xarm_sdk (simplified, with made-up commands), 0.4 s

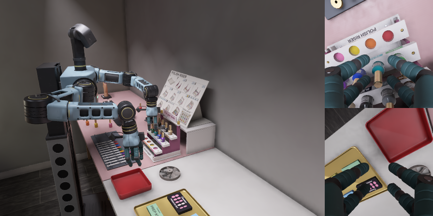R 265 -505 940, 12 -4 -99, 34 94 0, 28, tips 19 -22 131, 19 22 131, -19 22 131, -19 -22 131. L 420 -118 903, 1 0 -100, 20 98 0, 26, tips 18 21 131, 19 -21 131, -19 -21 131, -19 21 131. Base. Camera 165 -1324 1458, 24 91 -33, 97 -26 -1
right.set_servo_cartesian([264.6, -504.9, 939.8, -180.0, 7.1, 160.3])
right.set_gripper_position(211)
right.move_thumb(18.8, -22.0, 131.4)
right.move_index(18.6, 22.0, 131.3)
right.move_middle(-18.6, 21.6, 131.0)
right.move_ring(-18.6, -22.0, 131.2)
left.set_servo_cartesian([419.6, -118.5, 902.7, 179.8, 0.3, 168.2])
left.set_gripper_position(195)
left.move_thumb(18.4, 20.7, 131.0)
left.move_index(18.6, -21.2, 131.2)
left.move_middle(-18.6, -21.3, 131.0)
left.move_ring(-18.6, 21.0, 131.0)
base.move(0.0, 0.0, 0.0)

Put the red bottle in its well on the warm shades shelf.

right.set_servo_cartesian([264.7, -504.9, 939.8, -179.9, 7.1, 160.3])
right.move_thumb(18.8, -22.2, 131.4)
right.move_index(18.6, 22.3, 131.4)
right.move_middle(-18.6, 21.8, 131.6)
right.move_ring(-18.6, -21.5, 131.6)
left.set_servo_cartesian([419.5, -107.1, 926.0, 179.8, 0.2, 166.7])
left.set_gripper_position(194)
left.move_thumb(18.4, 20.3, 131.1)
left.move_index(18.6, -20.7, 131.2)
left.move_middle(-18.6, -21.4, 130.7)
left.move_ring(-18.6, 21.1, 130.9)
base.move(0.1, 0.0, 0.0)
